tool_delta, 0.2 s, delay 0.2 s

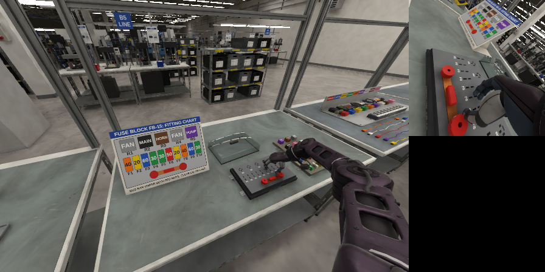R 346 540 464, 0 100 0, -88 0 48, 33, tips 20 21 103, 20 67 105, 5 66 105, -8 34 55, -18 33 50. Base. Head -14 35. Camera 597, 0 58 81, 100 0 0

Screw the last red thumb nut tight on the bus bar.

R510471503500500499510t487489501i500501500m500500500r500499499l500500500 B500500500 E499500
